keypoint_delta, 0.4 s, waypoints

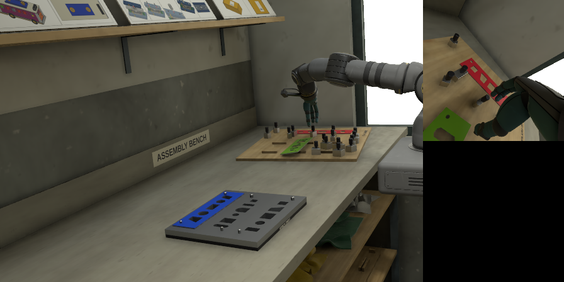R 338 357 1833, 1 100 0, 45 -1 89, 56, tips 13 5 104, 17 74 106, 3 73 105. Base. Camera 433, -2 21 98, 99 10 0

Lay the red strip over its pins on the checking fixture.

R499499498501500500501500500t500500500i501501500m500500500 B504479500
